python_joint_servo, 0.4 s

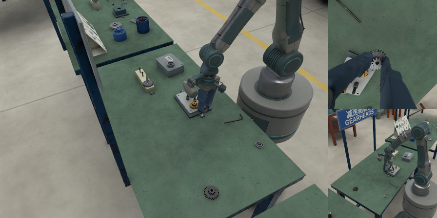R joints 23 9 133 8 30 65, 405 -144 925, 16 0 -99, 98 -9 16, 24. Torso joints 119. Base. Camera 1029 326 1717, -46 -53 -72, -71 70 -6
arm.servo_j([0.409, 0.151, 2.324, 0.134, 0.521, 1.138])
arm.gripper.move(0.024)
torso.move(0.119)
base.move(0.000, 0.000, 0.000)

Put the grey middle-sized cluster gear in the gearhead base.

arm.servo_j([0.628, 0.144, 2.338, 0.092, 0.510, 1.269])
arm.gripper.move(0.015)
